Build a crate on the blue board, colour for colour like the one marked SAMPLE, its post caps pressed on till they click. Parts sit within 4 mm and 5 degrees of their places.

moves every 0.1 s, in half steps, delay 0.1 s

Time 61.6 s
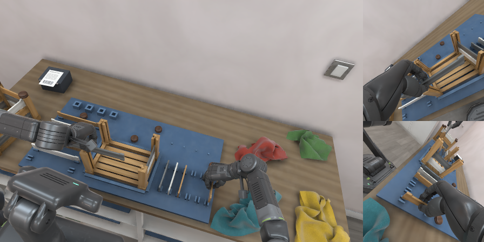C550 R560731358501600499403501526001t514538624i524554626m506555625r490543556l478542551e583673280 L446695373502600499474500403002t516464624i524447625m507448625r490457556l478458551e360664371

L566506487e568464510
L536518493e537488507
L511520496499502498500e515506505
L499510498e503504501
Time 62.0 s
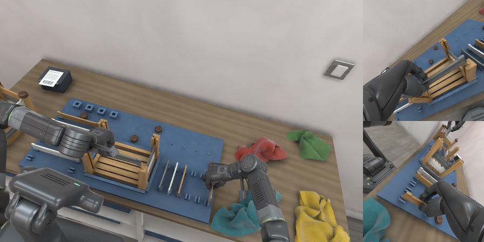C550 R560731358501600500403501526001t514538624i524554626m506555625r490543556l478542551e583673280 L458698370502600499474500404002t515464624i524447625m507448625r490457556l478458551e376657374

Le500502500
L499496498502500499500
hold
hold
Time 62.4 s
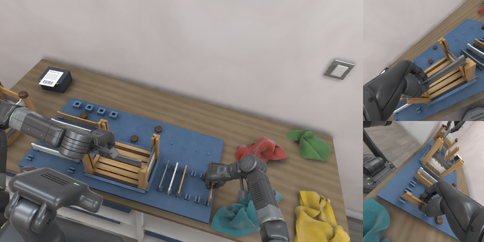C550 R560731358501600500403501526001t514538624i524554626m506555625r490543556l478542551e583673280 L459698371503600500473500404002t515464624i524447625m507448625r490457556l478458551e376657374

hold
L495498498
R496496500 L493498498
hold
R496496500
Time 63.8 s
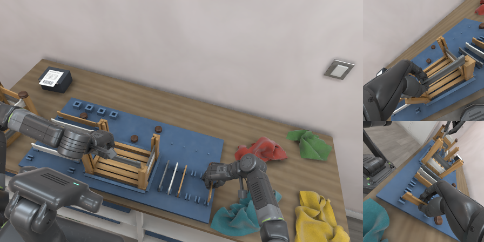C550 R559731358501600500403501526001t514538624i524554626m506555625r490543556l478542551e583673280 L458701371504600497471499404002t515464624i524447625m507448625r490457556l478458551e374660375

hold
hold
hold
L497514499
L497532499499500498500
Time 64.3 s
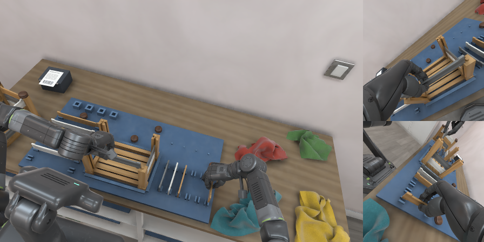C550 R559731358501600500403501526001t514538624i524554626m506555625r490543556l478542551e583673280 L458702371504600497471499404002t515464624i524447625m507448625r490457556l478458551e374661375

L497552499
L497566499
L497578497e503538507
L499580496
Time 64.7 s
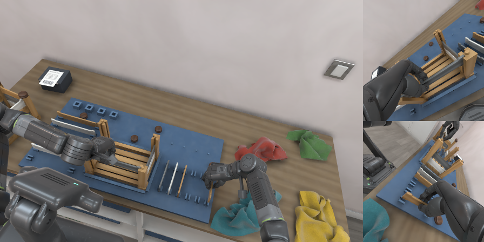C550 R559731358501600500403501526001t514538624i524554626m506555625r490543556l478542551e583673280 L458713371504600497471498404002t515464624i524447625m507448625r490457556l478458551e374667376

L499574498
L497568499
L497550499
L497534499
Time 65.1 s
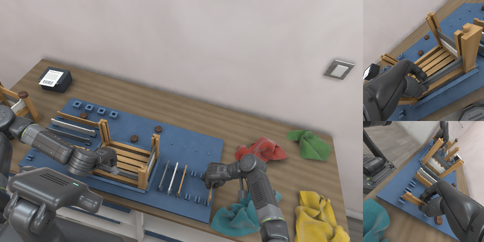C550 R559731358501600500403501526001t514538624i524554626m506555625r490543556l478542551e583672280 L458729371504600497471498404002t515464624i524447625m507448625r490457556l478458551e375676378

L497516499
Rt503512496i498492497
Lt500490497m499505497
hold
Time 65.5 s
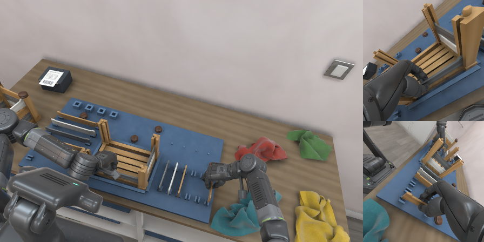C550 R559731358501600500403501526001t515538624i524554626m506555625r490543556l478542551e583672280 L458734371505600497471499404002t515464624i524447625m507448625r490457556l478458551e375679378

R497494499 Lt500493498i499504498m499504498
R497478499 L497498499t500498499i500501499m500502499
R497454499 L497496499t500501500i500499500m501500500
R497428499 Lt500501500i500499500m501499500
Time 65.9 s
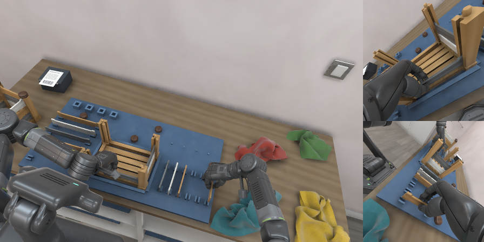C550 R559729358501600500403501526001t515538624i524554626m506555625r490543556l478542551e583672280 L458734371505600497471498404003t515465624i524447625m506447625r490457556l478458551e375679378

R494408500501500502500e496476500 L497494499t500501500i500498500m500498500
R478390504e493464509 L497478499t500502500i500497500m500497500
R461386509e490460519 L497456499t500505500i500493500m500493500r500501501l500501501
R433402520e487458528 L497430499t500507500i500490500m500490500r500500503e500454496
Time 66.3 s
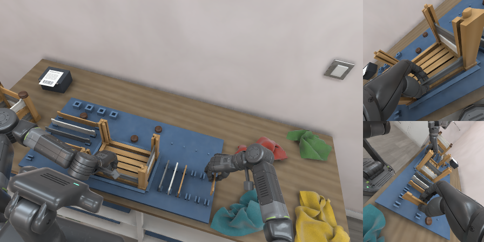C550 R559714358500600500403500526001t515538624i524554626m506555625r490543556l478542551e582667280 L458733370504600497471498404006t515466624i524445625m507446625r490457556l478458551e375679378

R409428526498502501500e485460538 L497412499t500504500r500501504l500501504e497440493
R390456532e482462541 L499392498m499495500r500503504l501501503
R380478534500504500500e480470548 L494384500r500502506l501501506
R376492533e475468552 L471394513r500500504
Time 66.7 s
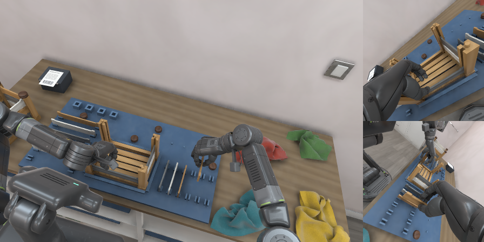C550 R540695364500600499404500526001t515538624i524554626m506555625r490543556l478542551e579659287 L458714371505600497471499404022t515472624i524435625m507436625r490459560l478460554e374667376

R376498535e470468557 L442416529501500502500r500500504l500501504
R376498535501502502500e464468563 L414452544501498502500l500500502
R378498534e461472565 L398482552501498502500
R389500530503502501500e459476561 L391498555501498502500r500500501
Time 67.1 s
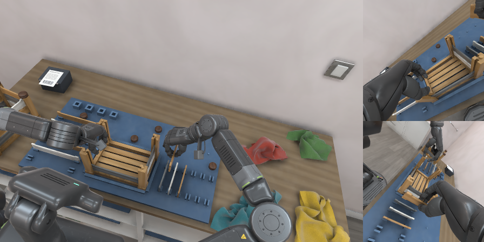C550 R515694372500600499404500528001t515538624i524554626m506555625r490543556l478542551e573651300 L448697376504600498471499404022t515472624i524435625m506435625r490460565l478461559e361661370

R409506525e462480551 L389500556501498504500
R444516515503502501500 L391498557
R475524508 L395498556503498503500
R494518500 L395504556
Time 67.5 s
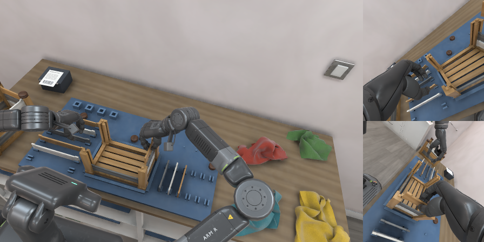C550 R495696377500600500404500529001t515538624i524554626m506555625r490543556l478542551e565647311 L424697389502600498473499404022t515472624i524435625m506435625r490460566l479461559e340668358

R499506498 L396512553503498503500
L405536548
L418562543
L443590531501498502500
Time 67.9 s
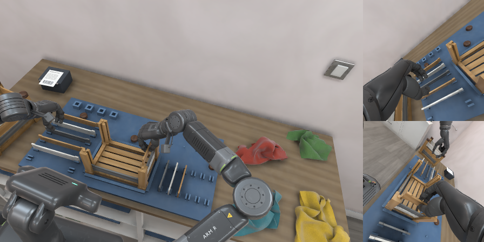C550 R494699378499600500404499530001t515538624i524554626m506555625r490543556l478542551e565648312 L404699399501600499474500404022t515472624i524435625m506435625r490460566l479461559e327675344

L466606517
L487602505
L497586499503500501500
L502564495
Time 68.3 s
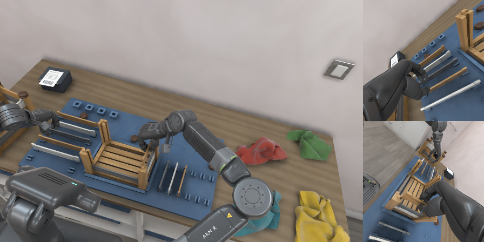C550 R494699378499600500404499530001t515538624i524554626m506555625r490543556l478542551e565648312 L393722406500600499474499403022t515472624i524435625m506435625r490460566l479461559e322681337

L502544495
L501520497
hold
hold
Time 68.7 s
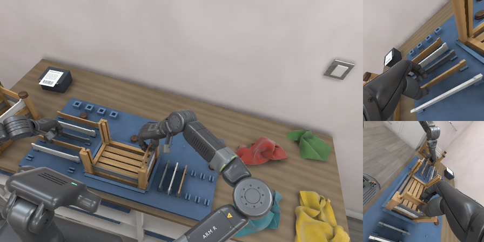C550 R494699378499600500404499530001t515538624i524554626m506555625r490543556l478542551e565648312 L393732405500600500474500403022t515472624i524435625m506435625r490460566l479461559e322683336

hold
Rt501512496i498491497
hold
R505498496 L506496498
hold
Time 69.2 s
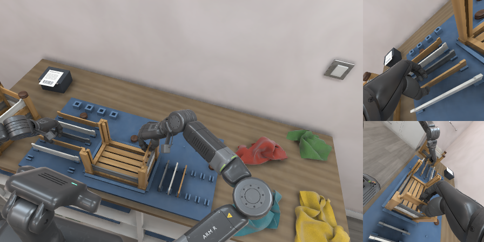C550 R494699378499600500404499530001t514538624i524553626m506555625r490543556l478542551e565648312 L393732405500600500474500403022t515472624i524435625m506435625r490460566l479461559e322683336

hold
hold
R502500499498506501500 L502514499t500499500
R502500499498512501500 L502530499t500495500i500504500m500504500
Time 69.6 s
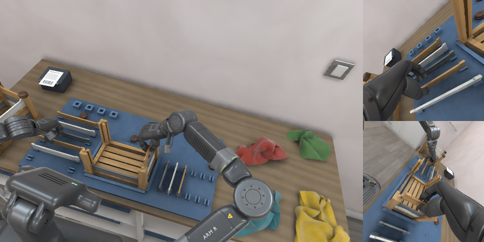C550 R495699378499600500404499530001t514538624i524553626m506555625r490543556l478542551e565648311 L394732405500600500474500403022t515472624i524435625m506435625r490460566l479461559e322683337

R501502497 L502536499
R501502497501502502500 L501528497t500495500i500504500m500504500
R501504497 L501514497t500496500i500504500m500504500
R501508497 L501504497t500496500i500504500m500504500
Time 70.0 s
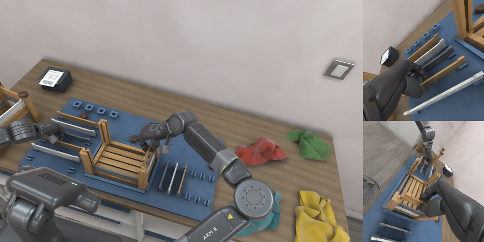C550 R495699378499600499406499534001t514538624i524553626m506555625r490543556l478542551e565648311 L394739406500600500474500403014t515467624i524438625m506439625r490460566l479461559e322685337

R501510497 Lt500496500i500504500m500504500
R501510497 Lt500496500i500504500m500505500
R501506497 Lt500495500i500504500m500504500
Lt500500499i500505500m501500500
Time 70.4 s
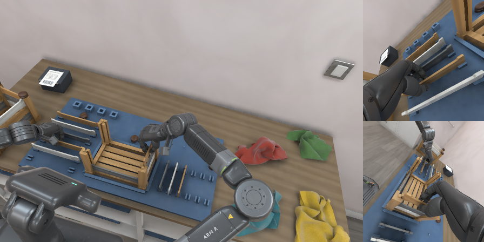C550 R495701378498600499406499534001t514538624i524553626m506555625r490543556l478542551e566649311 L394740406500600500474500403006t515463624i524443625m506443625r490460566l479461559e322685337

Lt500498499i500501500m500501499
Rt503512496 Lt501493498i499502499m500503499r500500499
R501502497 Lt501488496i499503498m499505498r500500497l500500497
R501518497e499502503 L501496497499500498500t501487496i499505498m500506498l501500497
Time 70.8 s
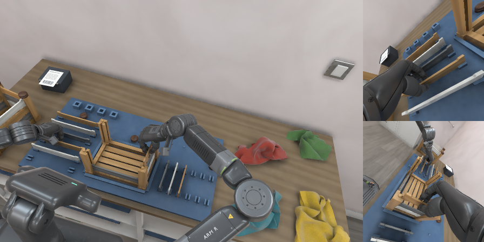C550 R495702378498600499406499534001t514538624i524553626m506555625r490543556l478542551e566650311 L394740405500600500474500403004t515463624i524445626m506444625r490460566l479461559e322685337

R501536497e501508504 L501494497r500500497e500492500
R501544497e502512506 L500488500m500506497r500500497l501499498
R501540497 L502482499i498506498l500500498
R500522496 L500474496m499506497r500500497l500500498
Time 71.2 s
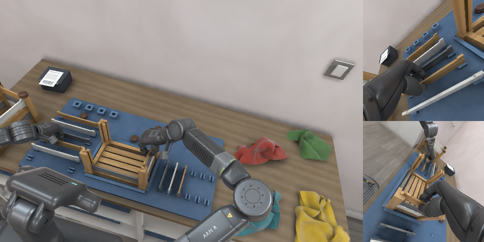C550 R495709378498600499406499534001t514538624i524553626m506555625r490543556l478542551e566651312 L394739406501600500474500403002t515461624i524445625m507445625r490460562l479460556e322684337

L501466497r500500497l500500498
L501464497
L501466497r500499497l500499498
L501480497
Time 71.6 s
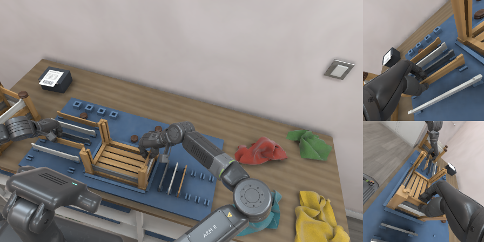C550 R495712377498600499406499534001t514538624i524553626m506555625r490543556l478542551e566652312 L394733405501600500474500403002t515461624i523445625m506445625r490460559l479460553e322683337

L500490500
Lr499499499l500499499
hold
Rt502509497i498494497m500496498 L501494497
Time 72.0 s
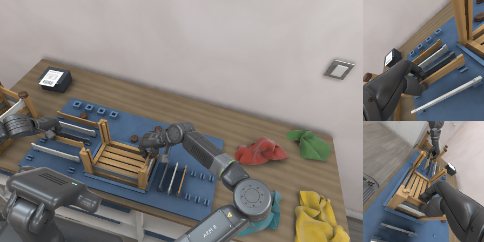C550 R495712377498600499406499534001t514538624i524553626m506555625r490543556l478542551e566652312 L394731406501600500474500403002t515461624i523445625m506445625r490459557l479459552e322683337

Rt501503499i499498499m500499499 L501478497r500498499
Rt500499500i500501500m500501500 L501458497502500499500
R501496497t500499500i500501500m500501500 L501434497
R501494497t500498500i500502500m500502500 L502412495504500499500
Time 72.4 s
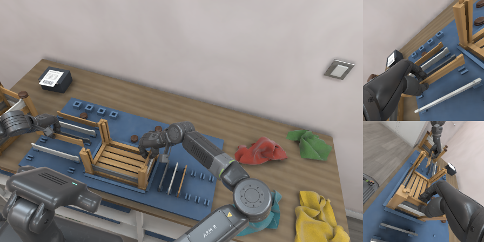C550 R495712378498600499406499534003t514536625i524554626m506556625r490543556l478542551e566652312 L394727406501600500474500403002t515461624i523445625m506445625r490457556l478458551e322682337

R501478497t500498500i500502500m500503500 L506394493504500499500
R505456496t500495500i500507500m500506500r500499502l500499501 L517388489504500499500
R519436493t501493500i500510500m500508500r501497503l500500503 L542398475504502499500e519468533
R537428486500496500500r500498506l500499504 L568418461504502499500
